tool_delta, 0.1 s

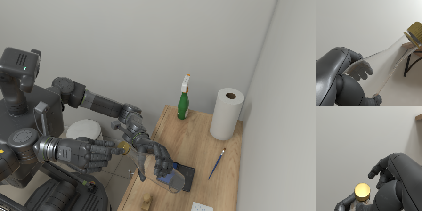R -114 490 379, 85 40 36, 52 -48 -70, 34, tips 15 13 124, 15 80 125, 6 44 74, -10 41 66, -21 39 60. L -23 591 364, -1 13 -99, -73 67 9, 40, tips 15 -18 123, 20 -74 125, 4 -72 125, -12 -75 121, -28 -82 109. Camera 1666, 0 67 74, 100 0 0

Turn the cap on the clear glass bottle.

R503498504481480536499t500500500i500500500m500500499r500500500l500500500 L500500500500500500485t501469493i501519496m501512495r500504499l500502500
